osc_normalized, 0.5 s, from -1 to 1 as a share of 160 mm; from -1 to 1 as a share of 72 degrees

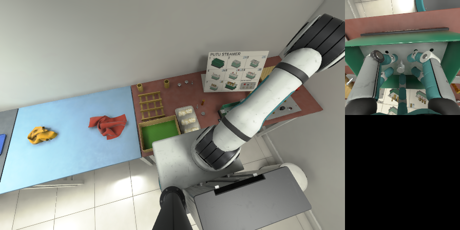R 287 -406 99, 9 -8 -99, 86 51 4, 46, tips 0 -31 147, 29 -9 146, 18 25 146, -18 25 146, -29 -10 147. Base. Camera 0 168 936, 42 -11 -90, -27 -96 0

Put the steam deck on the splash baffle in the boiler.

[0.009, -0.032, 0.295, 0.002, 0.006, 0.006, 0.42, 0.000, 0.000, 0.000, 0.000, 0.000, 0.000, 0.000, 0.000, 0.000, 0.000, 0.000, 0.000, 0.000, 0.000, 0.000, 0.000, 0.000, 0.000]
